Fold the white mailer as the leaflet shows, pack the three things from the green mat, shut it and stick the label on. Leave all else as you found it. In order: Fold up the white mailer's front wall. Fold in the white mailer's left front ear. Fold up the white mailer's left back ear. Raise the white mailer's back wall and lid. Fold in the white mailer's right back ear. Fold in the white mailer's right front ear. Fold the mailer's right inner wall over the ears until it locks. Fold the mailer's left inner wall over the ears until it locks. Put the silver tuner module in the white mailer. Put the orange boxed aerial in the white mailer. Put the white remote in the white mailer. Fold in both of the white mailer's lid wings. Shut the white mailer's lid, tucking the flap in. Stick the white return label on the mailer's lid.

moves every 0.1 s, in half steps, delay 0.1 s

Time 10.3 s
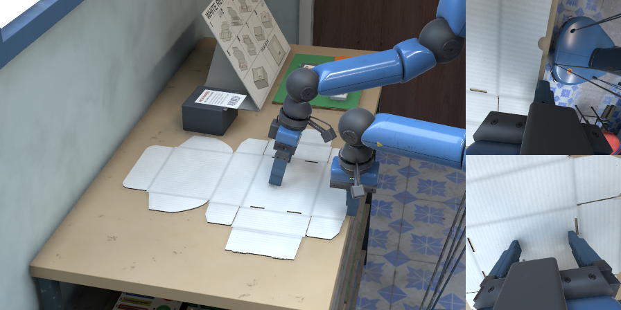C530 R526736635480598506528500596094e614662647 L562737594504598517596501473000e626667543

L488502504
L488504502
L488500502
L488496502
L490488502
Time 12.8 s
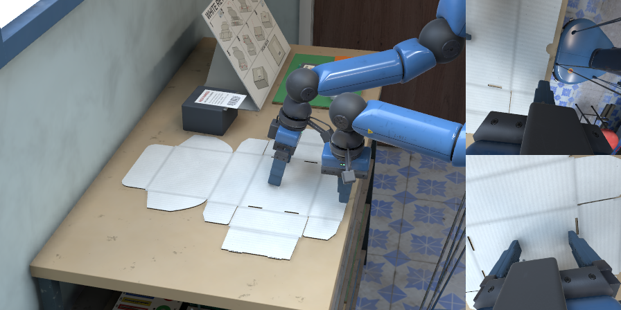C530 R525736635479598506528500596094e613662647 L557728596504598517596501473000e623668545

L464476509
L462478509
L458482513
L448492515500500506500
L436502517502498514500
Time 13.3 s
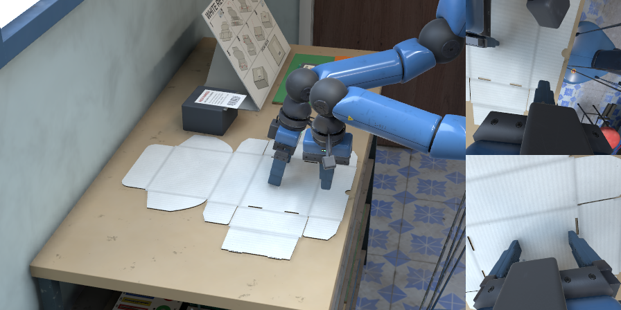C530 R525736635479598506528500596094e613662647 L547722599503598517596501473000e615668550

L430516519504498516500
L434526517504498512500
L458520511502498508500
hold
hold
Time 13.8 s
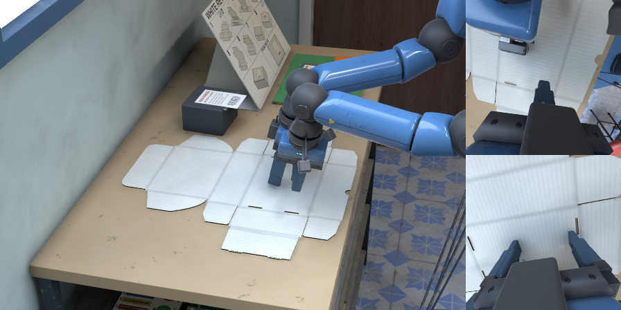C530 R525736635480598506528500596094e614662647 L533726603493598520596512475000e607667554

hold
hold
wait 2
L498504502
hold
hold
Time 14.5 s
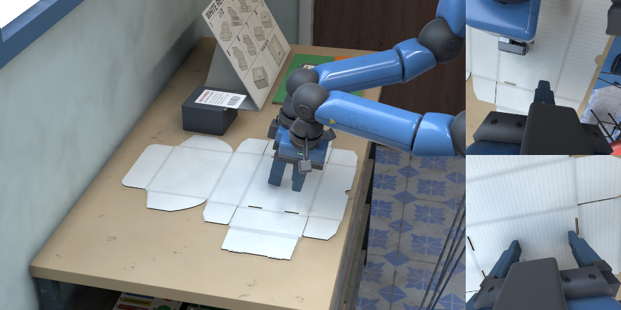C530 R525736635479598506528500596094e613662647 L533726603492598520596512475000e607667554

hold
R504522502 L532498489500502496500
R502524502 L568494477498502492500
L583496472498502492500
L584500474498502492500
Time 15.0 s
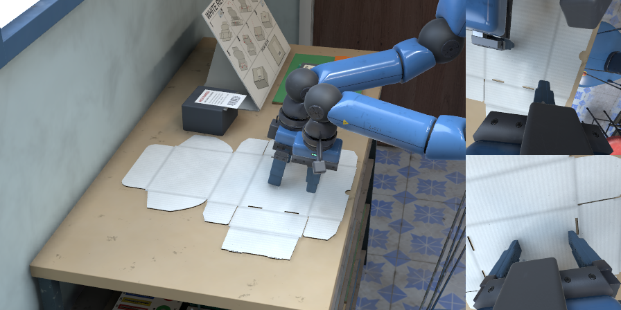C530 R525736635480598506528500596094e613662647 L543725600496598519596509474000e613668551

L582506474498502492500
L574514477498504492500
L550542483498504490500
L520564492498502490500
L504548498
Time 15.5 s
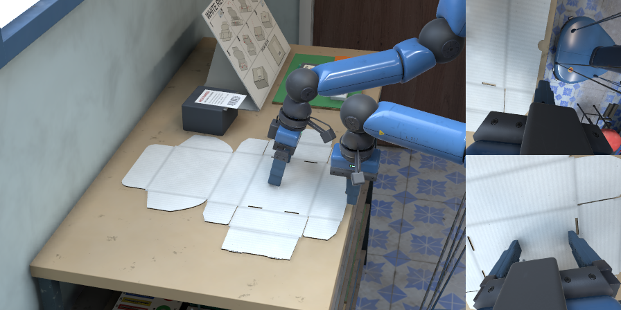C530 R525736635479598506528500596094e613662647 L562731594503598517596502471000e627667542

hold
hold
L496502500
hold
L492510502
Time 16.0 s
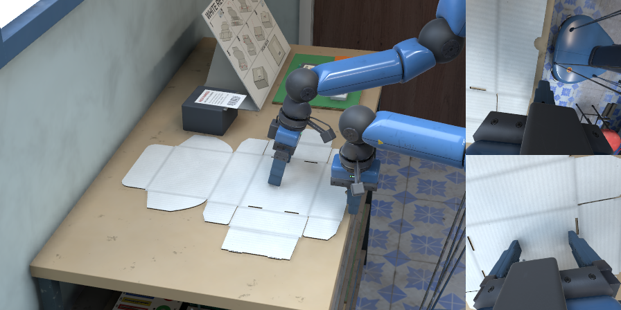C530 R525736635480598506528500596094e613662647 L562735593505598517596500471000e627667543

L488518504
L482514504
L478504506
L482494506
L486484504
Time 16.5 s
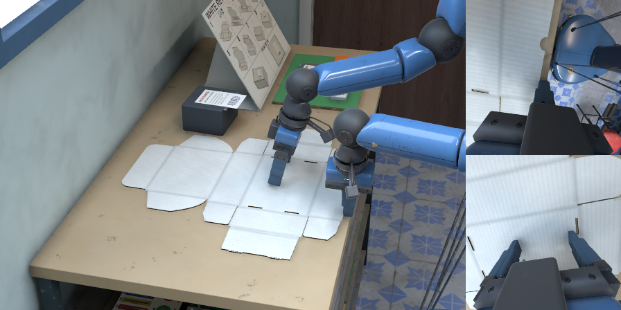C530 R525736635479598506528500596094e613662646 L560737594505599516596500471000e624667544

L482474506
L476466508
L470462511
L464462513
L464468513
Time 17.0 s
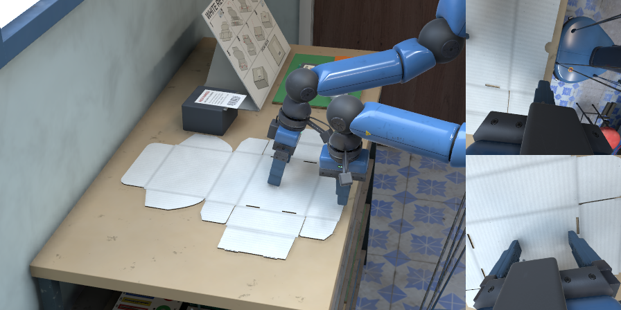C530 R525736635479598506528500596094e613662646 L556729595505598517596500471000e622668546

R504524502 L462474513
L462478513
L458482513
L446490515502500506500
L436502519504498514500
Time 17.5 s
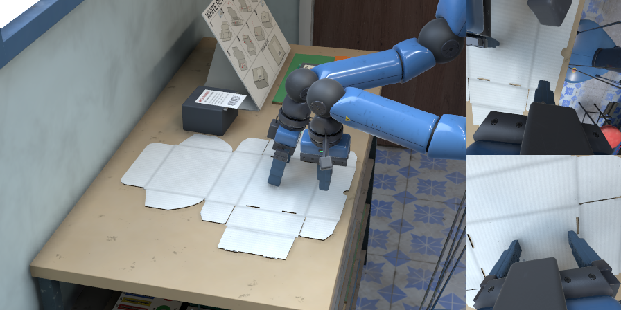C530 R525736635479598506528500596094e613662646 L544722599503598517596502471000e612668551

L432518521504496516500
L434526519504498514500
L458520511
L484508504
hold
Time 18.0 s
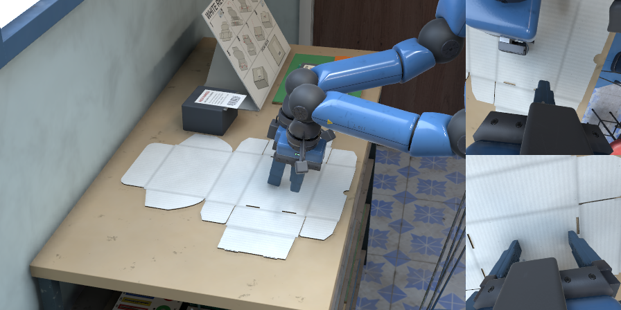C530 R525736635479598506528500596094e613662646 L532726603494598520595512472000e606667554

hold
L532502489496500504540
L564502477494500506540
L577504473492500506540
L574508475492500506540
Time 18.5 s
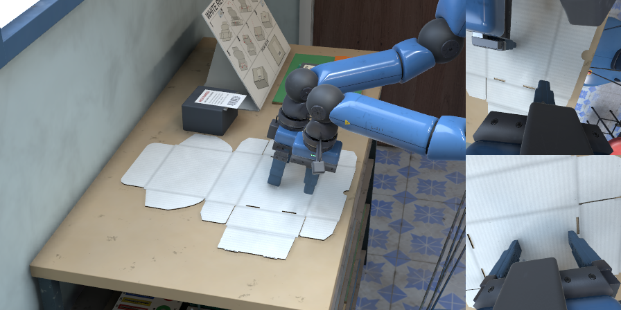C530 R525736635479598506528500596094e613662646 L541726599490598517595514472000e614668550

L556532481492502506539
L534552489494502506500
L516540496
L502516498498500500500
hold
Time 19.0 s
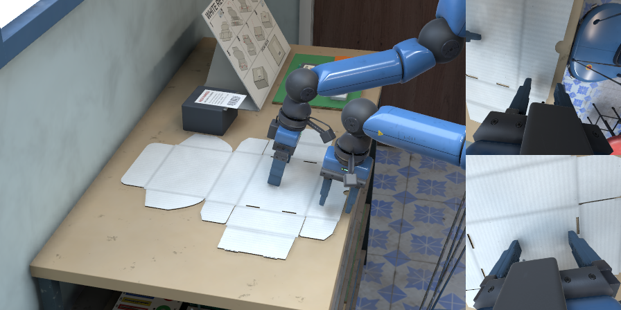C530 R525736635479598506528500596094e613662646 L553734596485598512594518470046e626667542

L496500502
L496502502
L494510502
L490518502
L486516504
L484506504
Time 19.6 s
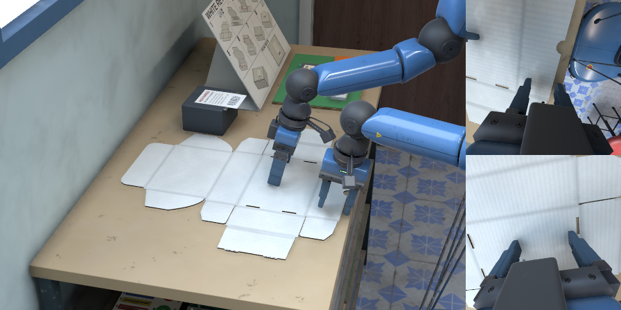C530 R525736635479598506528500596094e613662646 L552736596485598512594518470046e624667543

L486498504
L490494504
L488486504
L486478504
L482472506
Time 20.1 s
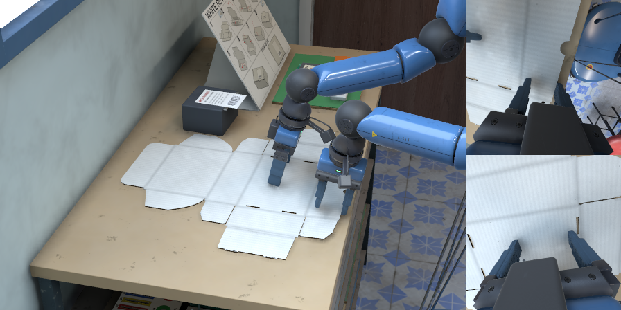C530 R525736635479598506528500596094e613662646 L551735596486598511594517470047e623667544

L476468508
L470468511
L472474509
L468474509504500498500
L466476511508500498500
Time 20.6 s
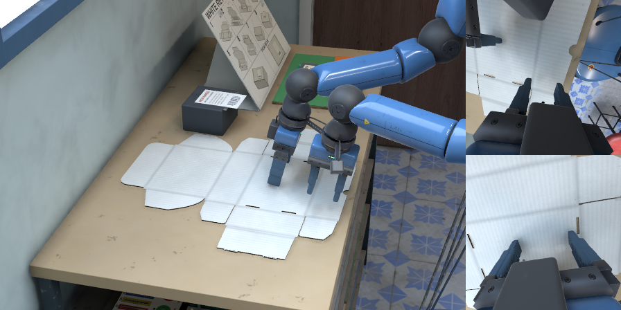C530 R525736635479598506529500596094e613662646 L546727598485598512594517470046e620668546

L462482513508500498500
L456488513508500496500
L448498517508502488500
L440508519508502484500
L436520521506500492500
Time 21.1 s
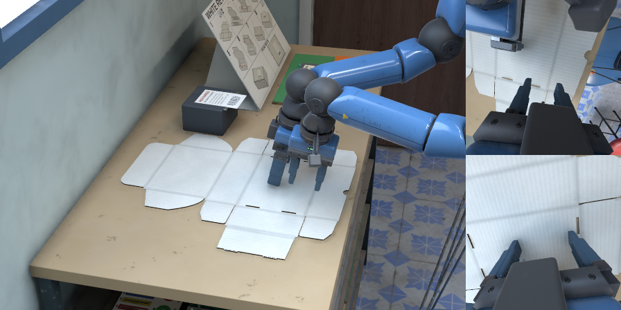C530 R525736635479598506529500596094e613662646 L535722601491598519595515471046e610668552

L442526517504500502500
L464518511
hold
hold
hold
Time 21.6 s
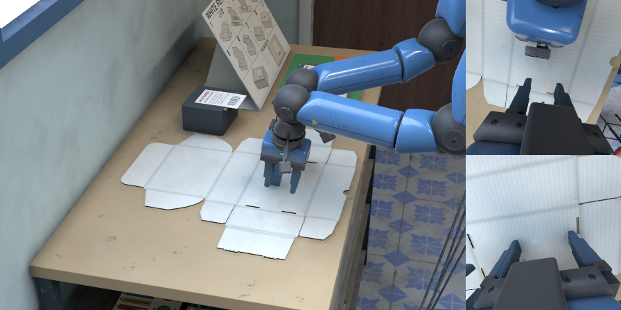C530 R525736635479598506529500596094e613662646 L524726605493597523595514471046e600666557

R506518502 L532498487500498506460
R510512500 L567494473502496512460
R532510493 L585498468504496514460
R558510485 L589506470504498514460
R570510481 L591512472504498514500
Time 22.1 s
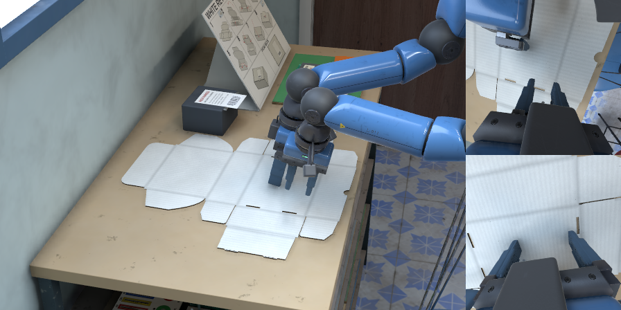C530 R527736634479598506528500596094e616663647 L536726600485596524594521474027e616668549

R568510481 L592514474504498514500
R546510489 L588516474504498514500
R520510496 L586516474502498514500
L586518474502498514500
L578516477504498512500
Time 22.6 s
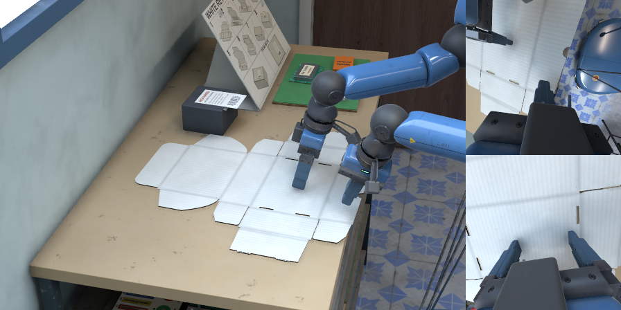C530 R538736631479598506527500596094e627666648 L561729593472592526591534476000e641663531

L548510485504498508500
L516504496
hold
hold
hold
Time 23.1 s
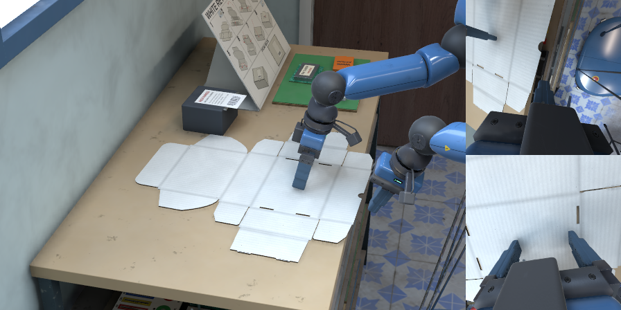C530 R539736631479598506528500596094e627666648 L572731589466590528589541478000e647657519

hold
L502500498
hold
hold
L500500502
hold
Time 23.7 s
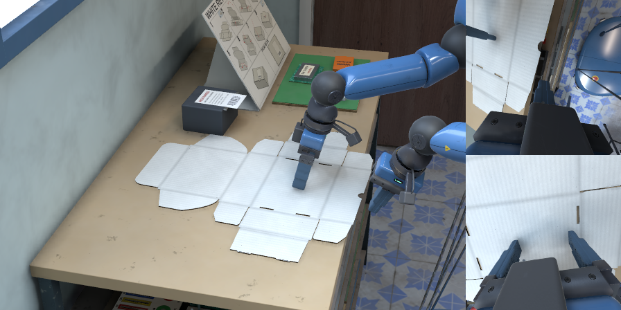C530 R539736631479598506528500596094e627666648 L572731589466590528589540478000e647657519

hold
R504500502 L490510500500502500500
R500490502 L482520500
R474488510500508500500 L480522500500504500500
R452496517500514500500 L482522502
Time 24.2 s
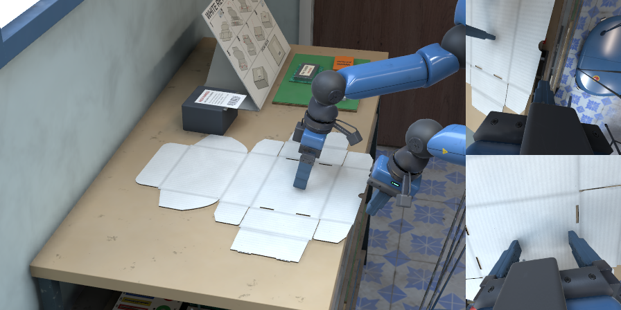C530 R539736631480598506528500596094e627666648 L570733589466590528589540477000e647658521

R464516511 L484530502
R488528502 L486534504
R500520500 L486522504
R502522502500502500500 L484506504
L482488506
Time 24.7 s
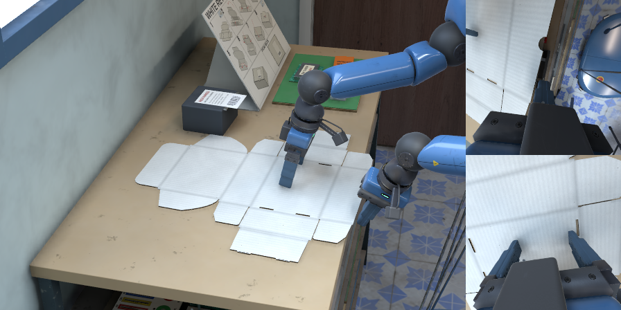C530 R532736633480598507533500594094e620664647 L566740590466590529588541476000e644660527

L486476504
L484466506
L478460508500500500500
L470458511500500496500
L464458515498502494500
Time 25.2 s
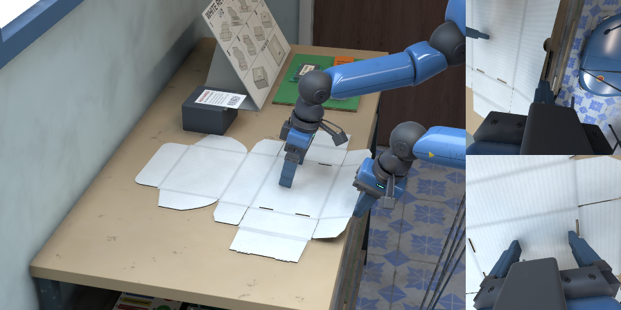C530 R532736633480598507534500594094e619664647 L563733591468591528589539475000e643661529

L456462517496502490500
L454470519496502486500
L450478519494502482500
L448486519492502476500
L442490519492504476500
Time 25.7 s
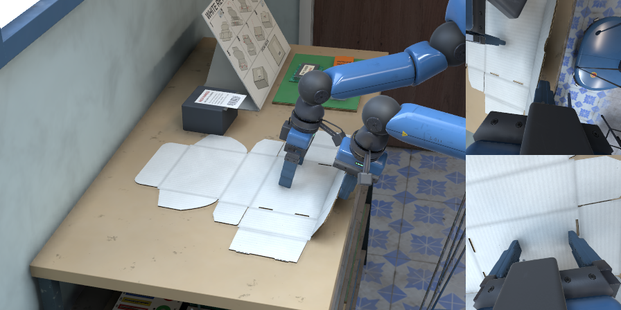C530 R532736633480598507534500594094e619664647 L554724595482595524592525471000e630666541

L438494521494504480500
L432510523496502488500
L434522523498500496500
L458516515
L480504506
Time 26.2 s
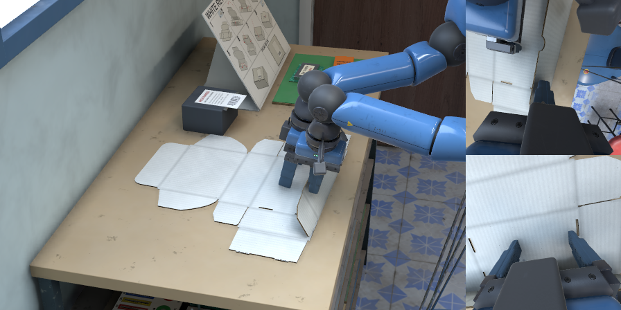C530 R532736633480598507534500594094e619664647 L539726600495598520594511468000e612668551

hold
hold
L503498464506498508500
L515498426512498514500
L522508404510498510500
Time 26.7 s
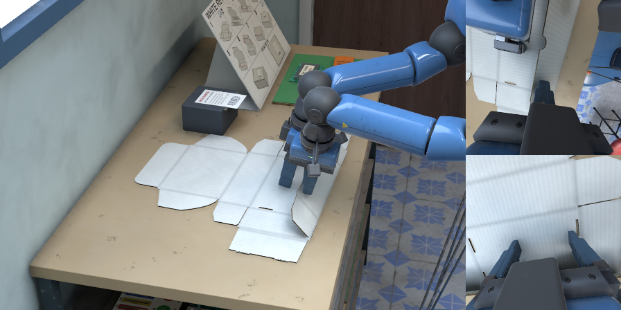C530 R532736633480598507534500594094e619664647 L540726595491597523594516469000e620668547

L520518402
L504528420
L485532448
L462524483
L444518509
